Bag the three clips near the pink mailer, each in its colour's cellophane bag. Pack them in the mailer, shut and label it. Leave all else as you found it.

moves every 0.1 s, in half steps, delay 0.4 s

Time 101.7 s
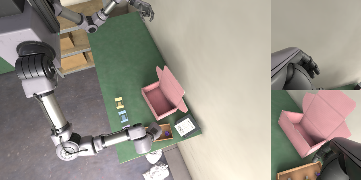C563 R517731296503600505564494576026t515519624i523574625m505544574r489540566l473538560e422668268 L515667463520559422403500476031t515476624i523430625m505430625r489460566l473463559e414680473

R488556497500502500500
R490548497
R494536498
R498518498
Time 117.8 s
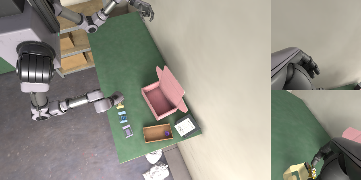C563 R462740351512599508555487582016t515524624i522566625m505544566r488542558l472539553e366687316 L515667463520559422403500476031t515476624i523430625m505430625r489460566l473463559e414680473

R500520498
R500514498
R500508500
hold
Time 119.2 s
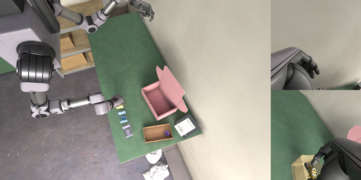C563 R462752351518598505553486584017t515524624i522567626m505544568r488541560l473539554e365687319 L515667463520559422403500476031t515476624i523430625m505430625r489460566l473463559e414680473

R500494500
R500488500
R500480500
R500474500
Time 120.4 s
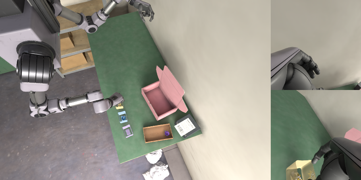C563 R462745351519598504553486584022t515521624i523572626m505544574r489540566l473538559e364686320 L515667463520559422403500476031t515476624i523430625m505430625r489460566l473463559e414680473

R554470450496504494500
R573482433494506494500
R581494426494506494500
R588498422493506491500
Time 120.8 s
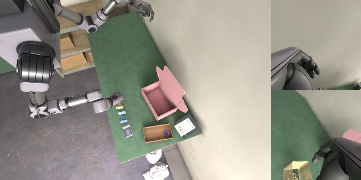C563 R463741350519598504553486584025t515519624i523574626m505544575r489540566l473538559e364686318 L515667463520559422403500476031t515476624i523430625m505430625r489460566l473463559e414680473

R588500422493506491500
R589500426493506491500
R591500430493506491500
R597500433493506491500
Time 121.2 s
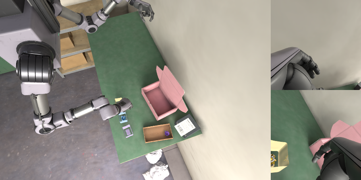C563 R480738335523597499556487582026t515519624i523574626m505544575r489540566l473538559e377686298 L515667463520559422403500476031t515476624i523430625m505430625r489460566l473463559e414680473

R599500439493506491500
R602500445491506491500
R604500449490506493500
R604502453492506493500
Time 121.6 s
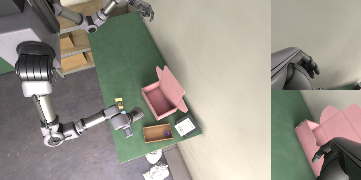C563 R500738318529595493559488580026t515519624i523574626m505544575r489540566l473538559e394683283 L515667463520559422403500476031t515476624i523430625m505430625r489460566l473463559e414680473

R604502453493506491500
R593510458493504491500
R581520464492504493500
R554526478
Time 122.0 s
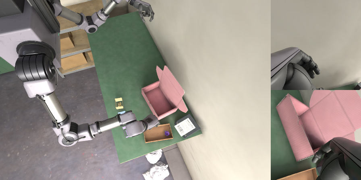C563 R523738306533593486562489578026t515519624i523574626m505544575r489540566l473538559e412683284 L515667463520559422403500476031t515476624i523430625m505430625r489460566l473463559e414680473

R525528492
R504520500498500498500
R500508502
hold
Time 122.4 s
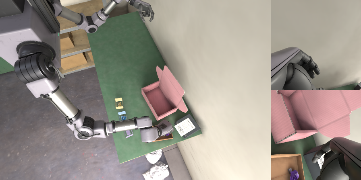C563 R543741297538591481564490576026t515519624i523574626m505544575r489540566l473538559e431683290 L515667463520559422403500476031t515476624i523430625m505430625r489460566l473463559e414680473

R500500500
R498502500
R498514500
R500526500
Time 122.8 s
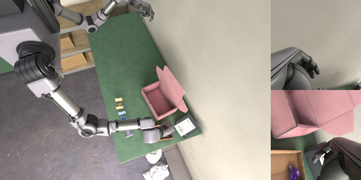C563 R545744296538590480564490577026t515519624i523574626m505544575r489540566l473538559e434683293 L515667463520559422403500476031t515476624i523430625m505430625r489460566l473463559e414680473

R500536500500502502500
R500544500
R500542500
R500534500
R500526500
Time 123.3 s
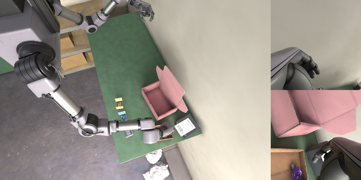C563 R545747296538590480564490576026t515519624i523574626m505544575r489540566l473538559e435683295 L515667463520559422403500476031t515476624i523430625m505430625r489460566l473463559e414680473

R500518500
hold
R500502500
hold
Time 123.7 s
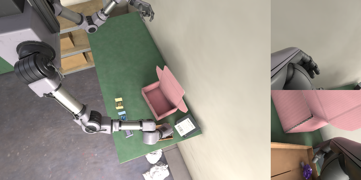C563 R545755296537591480564490576026t515519624i523574626m505544575r489540566l473538559e439683298 L515667463520559422403500476031t515476624i523430625m505430625r489460566l473463559e414680473

R500500500
hold
Rt500502500i500498500
Rt500505500i500495500
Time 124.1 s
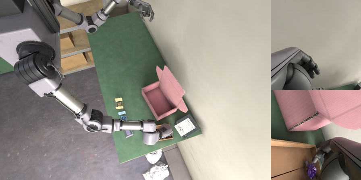C563 R545758296537591480564490576026t515519624i523574626m505544575r489540566l473538559e440683299 L515667463520559422403500476031t515476624i523430625m505430625r489460566l473463559e414680473

hold
Rt500504500i500495500
Rt500504500i500495500
Ri500495500
Rt500503500i500495500
Rt500501500i500498500
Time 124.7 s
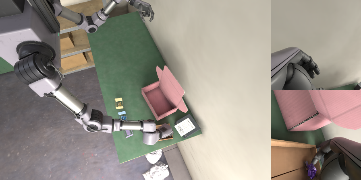C563 R545758296537591480564490576019t515523624i523570626m505544575r489540566l473538559e440683299 L515667463520559422403500476031t515476624i523430625m505430625r489460566l473463559e414680473

Rt501505499i500494498m500500498r500500499l500500499
Rt501510498i499491497m500500497r500500497l500500497
Rt501511497i499490496m500500497
R500494500t501512497i499490497m500500497r500500497
R500484500m500500497r500500497l500500498
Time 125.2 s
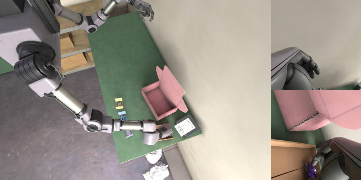C563 R545758296537591480564490576015t515525624i522566626m505544575r489540566l473538559e440683299 L515667463520559422403500476031t515476624i523430625m505430625r489460566l473463559e414680473

R496470498m500500497l500500498
R488456499502498500500m500500497r500500497l500500498
R472436500504496500500i499489497m500500497r500501497l500501498
R454428501504494504500
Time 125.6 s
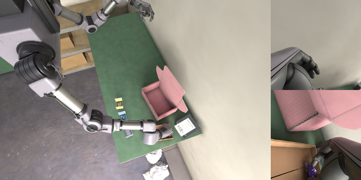C563 R545757296537591480564490576013t514526624i522564625m505544571r489540563l473538556e440683299 L515667463520559422403500476031t515476624i523430625m505430625r489460566l473463559e414680473

R428440503506490506500m500500497r500501498l500501498
R406454503509488509500
R387474504511486513500m500500497r500501498l500501498
R379486506511484513500
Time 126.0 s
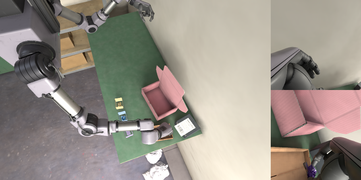C563 R542747296538591481563490577013t514527624i522565625m505544567r489540559l473538554e432683293 L515667463520559422403500476031t515476624i523430625m505430625r489460566l473463559e414680473

R377494505513484513500
R377496505513484513500
R377494503513484513500
R383494504511486513500
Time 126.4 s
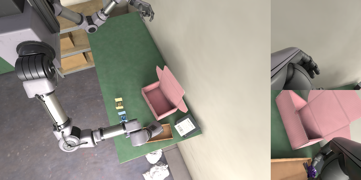C563 R522737297533594489558490581013t514526624i522564625m505544564r488541557l473539552e415676275 L515667463519559422403500476031t515476624i523430625m505430625r489460566l473463559e414680473

R404494503509488513500
R434498503507492509500
R464498501504496504500
Rt503511498m500501500r500501500l500501500
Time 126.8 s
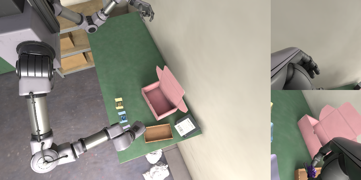C563 R495736298525597500549487586013t514526624i522564625m505544563r488542556l472540551e404654255 L515667463519559422403500476031t515476624i523430625m505430625r489460566l473463559e414680473

hold
hold
hold
R500512498
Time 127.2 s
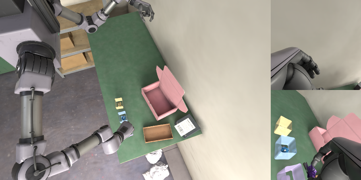C563 R479735299519598506544486589013t514526624i522564625m505544563r488542556l472540551e410634246 L515667463520559422403500476031t515476624i523430625m505430625r489460566l473463559e414680473

R500524498500500502500
R498538500
R500546500
R500544500
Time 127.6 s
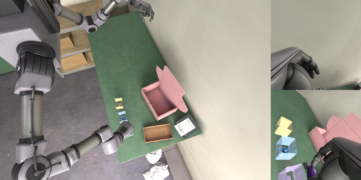C563 R479735299519598506544486589014t515526624i522564625m505545563r488543556l472541551e411633246 L515667463520559422403500476031t515476624i523430625m505430625r489460566l473463559e414680473

R500536500
R500530498500500500500
R500528500
R500522500
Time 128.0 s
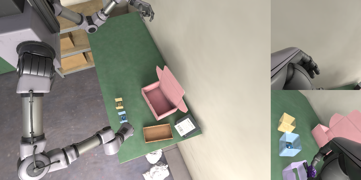C563 R479743299518598506544486589014t515526624i522564625m505545563r488543556l472541551e402648252 L515667463520559422403500476031t515476624i523430625m505430625r489460566l473463559e414680473

R500514500
Rt501512497i499489497
R500502500
hold
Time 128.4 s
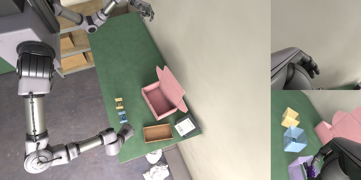C563 R479750299518598507544486589014t515526624i522564625m505545563r488543556l472541551e398658258 L515667463520559422403500476031t515476624i523430625m505430625r489460566l473463559e414680473

hold
hold
hold
hold
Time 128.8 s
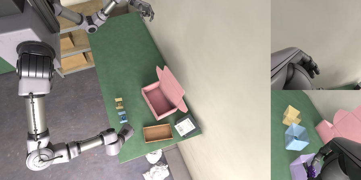C563 R479752299518598506544486589014t514526624i522564625m505545563r488543556l472541551e397660259 L515667463520559422403500476031t515476624i523430625m505430625r489460566l473463559e414680473

Rt501508498i499493498m500500502r500499502l500499502
Rt501502499i500500499m500500506r500499505l501498505
Rt501497500i500505500m500497509r500498509l500499506
Rt501496500i500506500m500498508r500498507l500499505
Rm500500506r500499505l500499504
R500498500
R500494500t501498500r500500501
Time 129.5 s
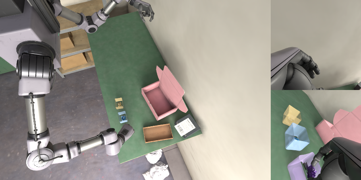C563 R479752299518598506544486589014t514526624i522565625m505545565r488542558l472539553e397660259 L515667463520559422403500476031t515476624i523430625m505430625r489460566l473463559e414680473

R500488500t500499500i500499500
R500478500t500500501
R500474500t500503500i500497500
R500478502t500508499i499494499m500500498r500500498l500500498
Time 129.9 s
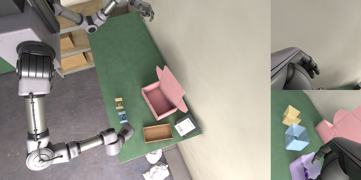C563 R479752299518598506544486589020t515523624i523571625m505543574r489540566l473538559e397660259 L515667463520559422403500476031t515476624i523430625m505430625r489460566l473463559e414680473

R500484502t500501500i500501500m500499500r500499500l500499500
R500490500t500498500r500500501l500500501
Rm500500501r500500501l500500501
hold
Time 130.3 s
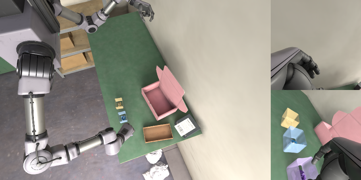C563 R479747299518598506544486589020t515522625i522569625m505544574r489540566l473538559e399655256 L515667463520559422403500476031t515476624i523430625m505430625r489460566l473463559e414680473

hold
hold
R500488502t500502500i500499500
R498474504500494500500t500504500i500496500
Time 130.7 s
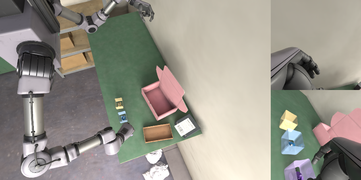C563 R479745299518598506544486589018t515523624i523570625m505543574r489540566l473538560e400652254 L515667463520559422403500476031t515476624i523430625m505430625r489460566l473463559e414680473

R495468510502480500500m500500499r500500499
R493470518506468500500t500501500i500500501m500500499r500501500
R488482523508458503500t500499500i500501500m500500501r500500501
R486492525508452503500t500504499i500496499m500500499r500500499
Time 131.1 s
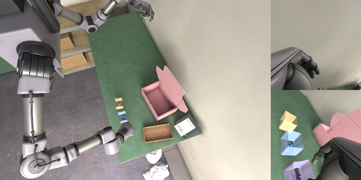C563 R479743300518598507544486589018t515524624i523570625m505544574r489540566l473538559e400651253 L515667463520559422403500476031t515476624i523430625m505430625r489460566l473463559e414680473

R488498521508462503500t500501500i500498499m500500501r500499500
R493500516506474502500t500501500i500497500m500500499
R497500508502484500500t500504499i499495499m500500499r500500499l500500499
Rt501509498i499490498m500500497r500500497l500500497
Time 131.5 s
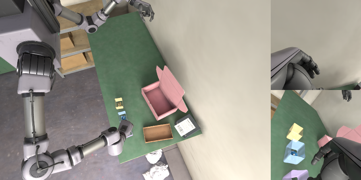C563 R476738304514598514519483597015t515526624i522568626m505544574r489540566l473538559e407644250 L515667463520559422403500476031t515476624i523430625m505430625r489460566l473463559e414680473

Rt500499501i500502501m500500501r500500501l500500501
Rr500500502l500500501
hold
hold
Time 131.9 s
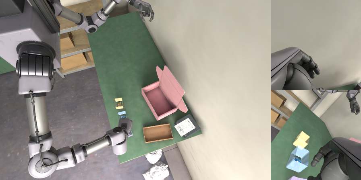C563 R475738307511597520502480598009t515529623i522562625m505544573r489540565l473538559e408651253 L515667463520559422403500476031t515476624i523430625m505430625r489460566l473463559e414680473

Rt500499500
hold
hold
hold
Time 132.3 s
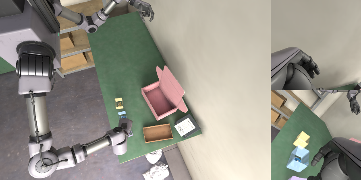C563 R475738307511597520502480598012t515528625i522565626m505544574r489540566l473538559e408651253 L515667463520559422403500476031t515476624i523430625m505430625r489460566l473463559e414680473

hold
hold
hold
hold
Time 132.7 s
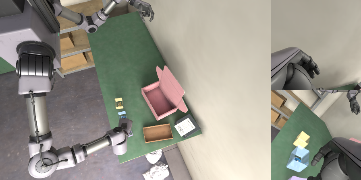C563 R475738307511597520502480598013t515527625i522566626m505544574r489540566l473538559e408651253 L515667463520559422403500476031t515476624i523430625m505430625r489460566l473463559e414680473

hold
hold
hold
hold
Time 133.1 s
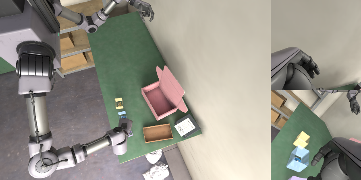C563 R475738307511597520502480598013t515527625i522566626m505544574r489540566l473538559e408651253 L515667463520559422403500476031t515476624i523430625m505430625r489460566l473463559e414680473

hold
hold
hold
hold
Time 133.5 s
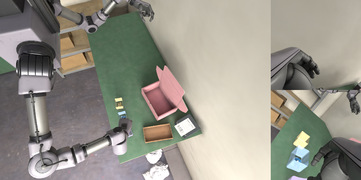C563 R475738307511597520502480598013t515527625i522566626m505544574r489540566l473538559e408651253 L515667463520559422403500476031t515476624i523430625m505430625r489460566l473463559e414680473

hold
hold
hold
hold
hold
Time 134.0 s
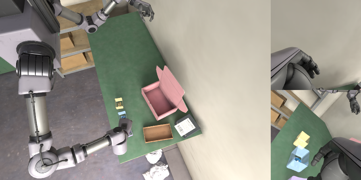C563 R475738307511597520502480598013t515527625i522566626m505544574r489540566l473538559e408651253 L515667463520559422403500476031t515476624i523430625m505430625r489460566l473463559e414680473

hold
hold
hold
hold
hold
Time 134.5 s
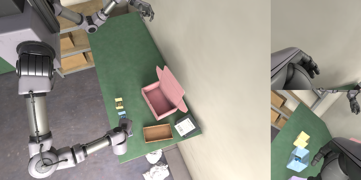C563 R475738307511597520502480598013t515527625i522566626m505544574r489540566l473538559e408651253 L515667463520559422403500476031t515476624i523430625m505430625r489460566l473463559e414680473

hold
R500512500500502500500
R500524498
R498536500500502502500
R500544498500504502500
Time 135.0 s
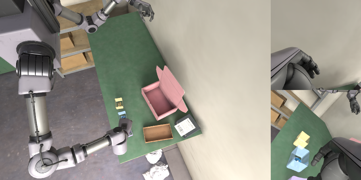C563 R475738307511597520502480598013t515527625i522566626m505544574r489540566l473538559e408651253 L515667463520559422403500476031t515476624i523430625m505430625r489460566l473463559e414680473

R500542500
R498536500
R500526500
R500518500
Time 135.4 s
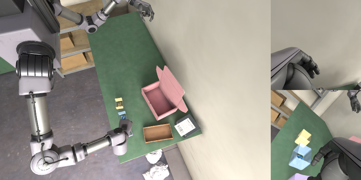C563 R475743306511598519503480598013t515527625i522566626m505544574r489540566l473538559e406657257 L515667463520559422403500476031t515476624i523430625m505430625r489460566l473463559e414680473

R500510500
hold
hold
hold
